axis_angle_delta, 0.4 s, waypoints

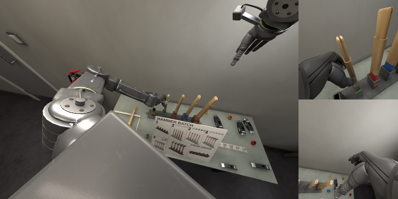R 569 7 627, 0 0 -100, 100 0 0, 81, tips 13 -10 103, 18 89 104, 3 90 105, -11 90 102, -24 88 86. L 489 196 215, 17 -41 -89, -92 -40 1, 16, tips 12 -19 104, 12 -57 106, 6 -38 53, -9 -36 47, -18 -36 42. Base. Head 39 55. Camera 111 46 835, 44 36 -82, 63 -78 0

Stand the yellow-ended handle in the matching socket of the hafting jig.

right position: 0.0 0.0 0.0
left position: -1.4 5.9 0.8; rotation: -0.65 0.54 0.53 3.1; gripper: 2.7; thumb: 0.1 0.8 0.0; index: 0.0 -0.8 0.0; middle: 0.0 0.0 0.5; ring: 0.0 0.2 0.7; little: 0.0 0.1 0.4
base: 0.0 0.0 0.0
